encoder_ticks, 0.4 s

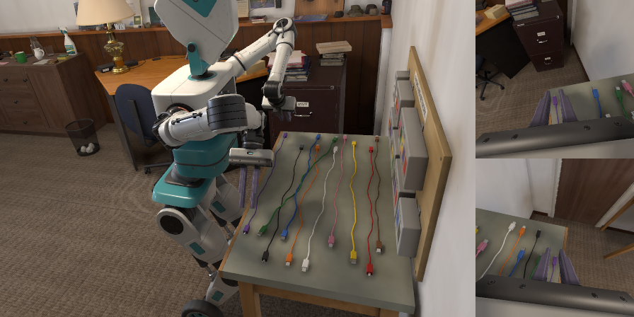R joints 120 31 -123 138 -79 101 4, 279 -292 102, 1 -65 -76, -100 -4 2, 21. L joints 122 33 -126 139 -82 101 1, 287 306 102, 3 66 -75, 100 -6 -1, 21. Torso joints 289. Base. Camera 562 -1076 769, -30 80 -52, 95 29 -11
3415,2401,651,3619,1151,3202,2096,21,3435,2425,620,3625,1118,3197,2059,21,289,0,0,2048

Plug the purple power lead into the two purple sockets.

3331,2358,593,3610,1079,3161,2198,21,3337,2405,574,3615,1035,3175,2144,21,289,0,0,2048
